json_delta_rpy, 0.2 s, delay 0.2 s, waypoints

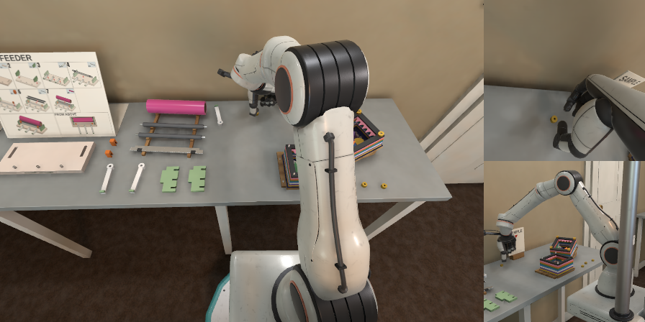R 750 81 813, 0 0 -100, 83 -56 0, 12, tips 24 42 155, 25 91 157, 9 62 105, -14 57 94, -30 56 84. Base. Head 0 54. Camera 15 157 1473, 58 0 -81, 0 -100 0

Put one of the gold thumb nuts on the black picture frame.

{"arm": {"position": {"x": 5.0, "y": 5.0, "z": -20.0}, "rotation": {"roll": -0.2, "pitch": -0.8, "yaw": 0.3}, "thumb": {"thumb_x": 0.0, "thumb_y": 0.0, "thumb_z": 0.1}, "index": {"index_x": 0.1, "index_y": -0.2, "index_z": 0.2}, "middle": {"middle_x": 0.6, "middle_y": 0.1, "middle_z": -0.1}, "ring": {"ring_x": -0.1, "ring_y": -0.4, "ring_z": -1.2}, "little": {"little_x": 0.1, "little_y": -0.6, "little_z": 0.4}}, "base": {"forward": -0.1, "left": 0.5, "turn_left": 0.0}}
